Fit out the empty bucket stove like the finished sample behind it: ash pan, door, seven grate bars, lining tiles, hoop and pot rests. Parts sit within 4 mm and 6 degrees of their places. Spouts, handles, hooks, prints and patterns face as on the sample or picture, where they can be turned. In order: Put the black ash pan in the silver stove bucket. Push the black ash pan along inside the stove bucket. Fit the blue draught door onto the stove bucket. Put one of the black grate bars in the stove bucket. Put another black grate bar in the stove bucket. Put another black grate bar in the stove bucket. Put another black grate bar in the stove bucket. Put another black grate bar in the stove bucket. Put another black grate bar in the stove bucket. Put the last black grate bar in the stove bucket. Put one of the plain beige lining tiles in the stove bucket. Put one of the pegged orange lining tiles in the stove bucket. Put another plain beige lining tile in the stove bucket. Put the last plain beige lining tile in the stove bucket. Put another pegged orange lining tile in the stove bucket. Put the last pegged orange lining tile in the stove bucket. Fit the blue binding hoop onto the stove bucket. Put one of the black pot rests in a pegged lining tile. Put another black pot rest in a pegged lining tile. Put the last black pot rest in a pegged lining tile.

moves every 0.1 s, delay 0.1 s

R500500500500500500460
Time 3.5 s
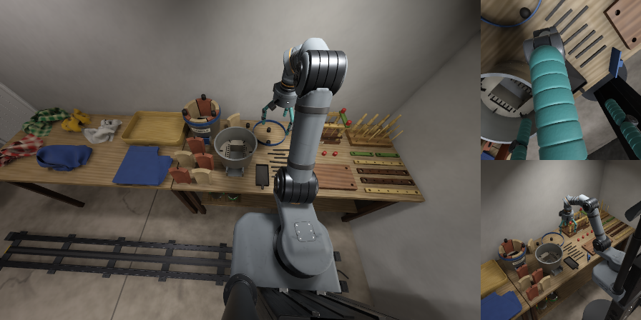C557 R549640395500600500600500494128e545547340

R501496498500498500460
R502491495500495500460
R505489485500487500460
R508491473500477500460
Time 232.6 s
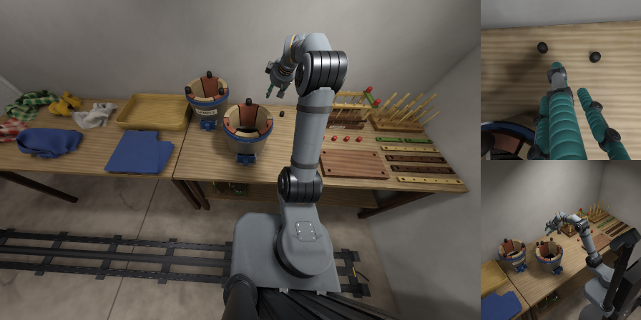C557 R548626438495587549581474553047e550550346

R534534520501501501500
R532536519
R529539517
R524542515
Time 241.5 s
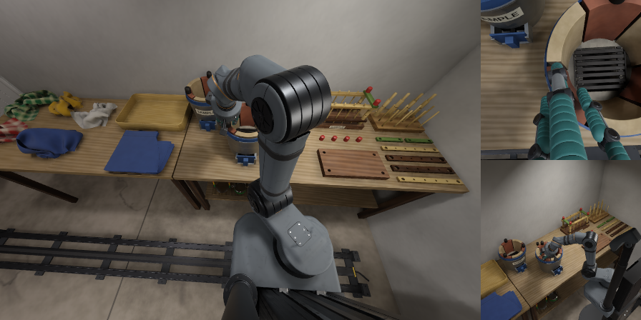C557 R489623386494587550581475553045e519536301

R500494496
R501486493
R502474493
R505466497
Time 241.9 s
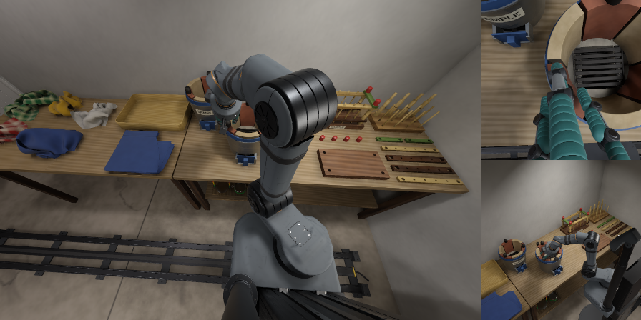C557 R489616383494587550581475553045e522536298

R512468514500499500500
R520476533501498500500
R525487545501498500500
R527495548501497500500
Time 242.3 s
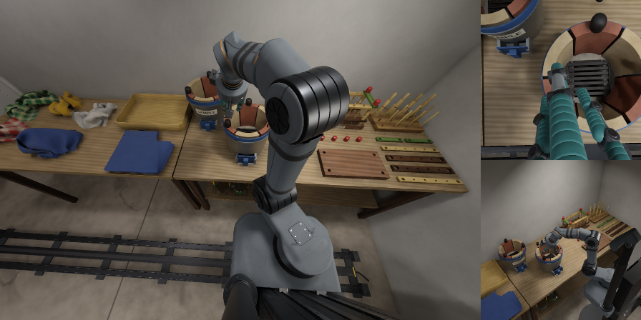C557 R496606395493586550580474555045e525536304

R527500548502497501500
R527503548503497501500
R527504548503497501500
R526504547502497500500
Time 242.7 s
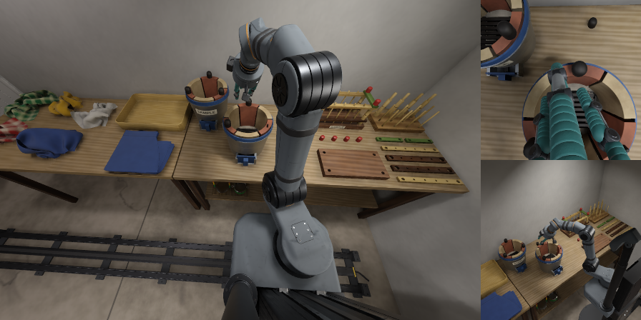C557 R507606413491585551578474558045e529538316

R526505547502497500500
R526506547503497501500
R526507548503497501500
R526510547503497501500
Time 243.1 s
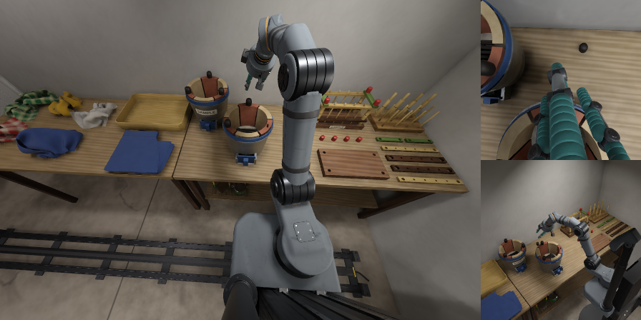C557 R519609435488584552575473561045e537546339

R524518544
R523526541503498500500
R519534536503498500500
R516541530502498500500
